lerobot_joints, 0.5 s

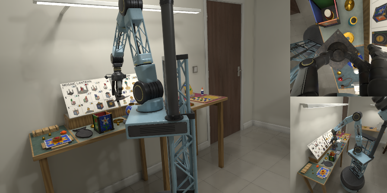R joints 53 7 -8 126 7 49 3, 304 -388 240, 4 8 -100, 36 -93 -6, 28, tips 0 -28 175, 30 95 176, 0 24 177, -30 95 176. Torso joints 522. Base. Camera 20 1085 502, 5 -98 -20, -100 -4 -9
{"j1.pos": 53.3, "j2.pos": 7.3, "j3.pos": -7.6, "j4.pos": 126.1, "j5.pos": 6.8, "j6.pos": 49.5, "j7.pos": 3.5, "grip.pos": 19, "thumb_x.pos": 0.0, "thumb_y.pos": -27.6, "thumb_z.pos": 175.0, "index_x.pos": 30.3, "index_y.pos": 95.1, "index_z.pos": 176.3, "middle_x.pos": 0.0, "middle_y.pos": 24.1, "middle_z.pos": 177.0, "ring_x.pos": -30.3, "ring_y.pos": 94.8, "ring_z.pos": 176.1, "t1.pos": 521.6, "forward.pos": 0.0, "left.pos": 0.0, "turn_left.pos": 0.0}

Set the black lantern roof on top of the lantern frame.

{"j1.pos": 50.1, "j2.pos": 8.8, "j3.pos": 2.2, "j4.pos": 127.8, "j5.pos": 16.2, "j6.pos": 50.0, "j7.pos": -37.3, "grip.pos": 9, "thumb_x.pos": 0.0, "thumb_y.pos": -5.4, "thumb_z.pos": 167.0, "index_x.pos": 30.3, "index_y.pos": 94.8, "index_z.pos": 176.4, "middle_x.pos": 0.0, "middle_y.pos": -8.6, "middle_z.pos": 162.7, "ring_x.pos": -30.3, "ring_y.pos": 94.5, "ring_z.pos": 176.2, "t1.pos": 521.6, "forward.pos": 0.0, "left.pos": 0.0, "turn_left.pos": 0.0}
